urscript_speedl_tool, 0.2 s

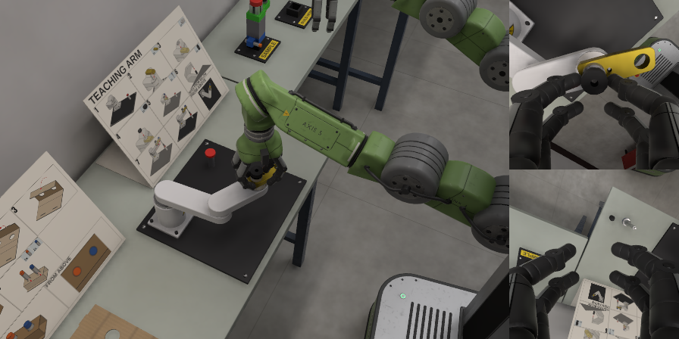R 174 842 1121, -1 100 -1, -5 -1 -100, 38, tips 18 -27 146, 18 27 147, -18 26 146, -18 -26 147. L 11 944 699, 1 100 0, 96 -1 27, 26, tips 18 21 146, 18 -21 147, -18 -20 146, -18 20 146. Base. Camera 1155, 0 80 61, 100 0 0

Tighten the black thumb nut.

speedl(in_tool([0.000, 0.000, 0.000, 0.00, 0.00, 0.00]), a=5) # right
rq_move(179) # right
set_thumb([0.000, 0.000, 0.000]) # right
set_index([0.000, 0.000, 0.000]) # right
set_middle([0.000, 0.000, 0.000]) # right
set_ring([0.000, 0.000, 0.000]) # right
speedl(in_tool([0.000, -0.014, -0.004, 0.04, 0.00, 0.94]), a=5) # left
rq_move(236) # left
set_thumb([0.000, -0.046, -0.019]) # left
set_index([0.000, 0.073, -0.033]) # left
set_middle([0.000, 0.071, -0.030]) # left
set_ring([0.000, -0.071, -0.030]) # left
set_base([0.000, 0.000, 0.00])
